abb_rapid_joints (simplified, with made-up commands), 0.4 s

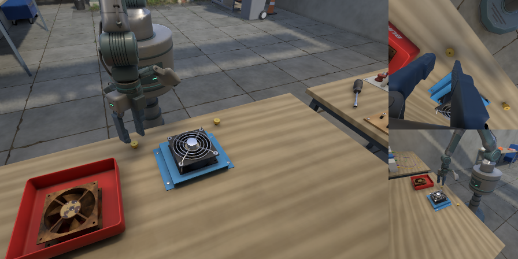R joints 13 42 112 -1 20 -40, 544 -125 68, 10 -3 -99, -46 89 -7, 39. Torso joints 254. Camera 1027 -149 503, -67 30 -68, 40 92 1
MoveAbsJ [13.5,41.7,112.3,-1.0,19.9,-39.9], v10, fine, tool0;
g_MoveTo 38.6;
Set_torso [253.5];

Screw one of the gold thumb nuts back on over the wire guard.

MoveAbsJ [14.9,45.4,108.1,0.1,26.6,-43.9], v80, fine, tool0;
